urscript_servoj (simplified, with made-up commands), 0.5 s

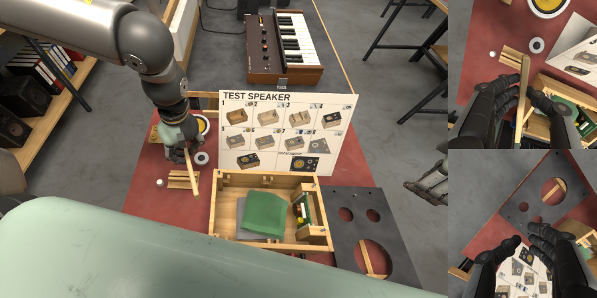R joints 150 72 -144 126 -84 15 -13, 394 -398 1045, 0 1 -100, -86 51 0, 11, tips 0 -11 145, 23 18 146, 0 18 147, -23 18 146. L joints 120 42 -114 139 -72 12 -55, 368 181 1015, 0 1 -100, 51 -86 -1, 6, tips 0 13 144, 23 -11 146, 0 -12 147, -23 -12 146. Torso joints 762. Base. Camera 121 15 1475, 52 12 -85, 23 -97 0
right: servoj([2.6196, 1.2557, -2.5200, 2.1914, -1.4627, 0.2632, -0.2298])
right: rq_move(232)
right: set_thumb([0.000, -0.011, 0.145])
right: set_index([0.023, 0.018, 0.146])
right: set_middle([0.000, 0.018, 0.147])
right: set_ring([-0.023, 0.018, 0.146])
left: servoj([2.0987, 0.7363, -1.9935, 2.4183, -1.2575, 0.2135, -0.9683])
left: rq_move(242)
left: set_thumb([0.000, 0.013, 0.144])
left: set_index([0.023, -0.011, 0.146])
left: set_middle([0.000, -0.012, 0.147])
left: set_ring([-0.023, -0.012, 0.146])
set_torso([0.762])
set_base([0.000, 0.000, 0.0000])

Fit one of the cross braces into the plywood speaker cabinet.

right: servoj([2.6218, 1.2560, -2.5190, 2.1915, -1.4650, 0.2654, -0.2301])
right: set_middle([0.000, 0.018, 0.146])
left: servoj([2.0695, 0.4780, -1.8913, 2.4411, -1.1863, 0.2291, -0.8808])
left: rq_move(255)
left: set_thumb([0.000, -0.005, 0.135])
left: set_index([0.023, -0.001, 0.142])
left: set_middle([0.000, 0.000, 0.142])
left: set_ring([-0.023, -0.001, 0.142])
set_base([0.000, 0.000, 0.0001])
